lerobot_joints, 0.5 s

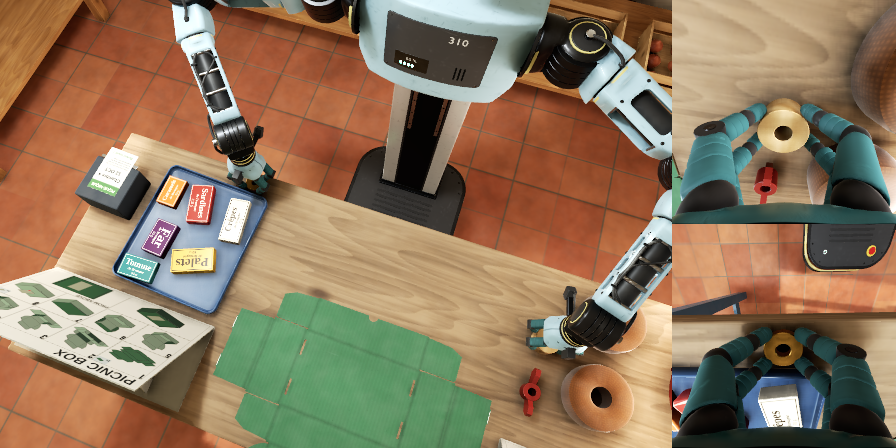R joints 69 84 -101 121 71 -64 -48, 342 -346 874, 0 0 -100, 1 100 0, 22, tips 19 -20 130, 19 19 130, -19 20 131, -19 -22 130. L joints 82 64 -106 82 90 -67 -62, 486 410 889, 0 0 -100, -17 99 0, 34, tips 19 24 130, 19 -26 131, -19 -29 131, -19 28 131. Torso joints 770. Base. Camera 745 57 1960, -31 -15 -94, -34 94 -3
{"right_j1.pos": 69.5, "right_j2.pos": 84.5, "right_j3.pos": -101.1, "right_j4.pos": 121.3, "right_j5.pos": 70.7, "right_j6.pos": -64.2, "right_j7.pos": -48.3, "right_grip.pos": 20, "right_thumb_x.pos": 19.3, "right_thumb_y.pos": -19.7, "right_thumb_z.pos": 130.4, "right_index_x.pos": 18.6, "right_index_y.pos": 18.7, "right_index_z.pos": 130.5, "right_middle_x.pos": -18.6, "right_middle_y.pos": 19.7, "right_middle_z.pos": 130.5, "right_ring_x.pos": -18.6, "right_ring_y.pos": -21.6, "right_ring_z.pos": 130.5, "left_j1.pos": 82.1, "left_j2.pos": 64.4, "left_j3.pos": -106.0, "left_j4.pos": 82.2, "left_j5.pos": 89.7, "left_j6.pos": -66.5, "left_j7.pos": -61.9, "left_grip.pos": 30, "left_thumb_x.pos": 18.8, "left_thumb_y.pos": 24.4, "left_thumb_z.pos": 130.5, "left_index_x.pos": 18.6, "left_index_y.pos": -25.8, "left_index_z.pos": 130.8, "left_middle_x.pos": -18.6, "left_middle_y.pos": -28.8, "left_middle_z.pos": 131.1, "left_ring_x.pos": -18.6, "left_ring_y.pos": 27.5, "left_ring_z.pos": 130.8, "t1.pos": 770.3, "forward.pos": 0.0, "left.pos": 0.0, "turn_left.pos": 0.0}

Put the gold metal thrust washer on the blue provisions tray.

{"right_j1.pos": 69.4, "right_j2.pos": 84.5, "right_j3.pos": -101.1, "right_j4.pos": 121.2, "right_j5.pos": 70.7, "right_j6.pos": -64.1, "right_j7.pos": -48.4, "right_grip.pos": 27, "right_thumb_x.pos": 19.3, "right_thumb_y.pos": -24.6, "right_thumb_z.pos": 130.2, "right_index_x.pos": 18.6, "right_index_y.pos": 24.4, "right_index_z.pos": 130.6, "right_middle_x.pos": -18.6, "right_middle_y.pos": 24.9, "right_middle_z.pos": 130.7, "right_ring_x.pos": -18.6, "right_ring_y.pos": -26.3, "right_ring_z.pos": 130.5, "left_j1.pos": 82.1, "left_j2.pos": 64.4, "left_j3.pos": -106.0, "left_j4.pos": 82.3, "left_j5.pos": 89.7, "left_j6.pos": -66.6, "left_j7.pos": -61.8, "left_grip.pos": 38, "left_thumb_x.pos": 18.9, "left_thumb_y.pos": 29.6, "left_thumb_z.pos": 130.6, "left_index_x.pos": 18.6, "left_index_y.pos": -31.4, "left_index_z.pos": 130.9, "left_middle_x.pos": -18.6, "left_middle_y.pos": -33.5, "left_middle_z.pos": 131.2, "left_ring_x.pos": -18.6, "left_ring_y.pos": 32.3, "left_ring_z.pos": 131.1, "t1.pos": 770.4, "forward.pos": 0.0, "left.pos": -0.1, "turn_left.pos": 0.0}
